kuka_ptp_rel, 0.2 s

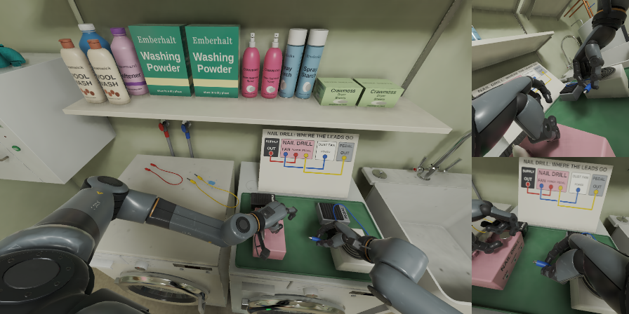R joints 9 71 -47 126 35 -35 74, 462 -165 101, -12 48 -87, 99 3 -12, 0, tips 23 40 124, 25 63 123, 6 44 75, -13 41 67. L joints 45 50 -91 106 -43 -34 121, 490 -41 112, 32 -41 -85, -75 44 -50, 15, tips 18 -25 108, 26 -68 109, 6 -44 75, -13 -40 66. Torso joints 790. Base. Camera 130 26 703, 71 23 -66, 31 -95 0

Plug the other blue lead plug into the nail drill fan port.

R: PTP_REL {A1 -0.84, A2 0.05, A3 -0.56, A4 -0.66, A5 -1.28, A6 3.45, A7 -2.69}
R: GRIP(0.4)
L: PTP_REL {A1 -0.07, A2 0.08, A3 0.03, A4 0.04, A5 -0.12, A6 0.03, A7 0.06}
L: GRIP(15.0)
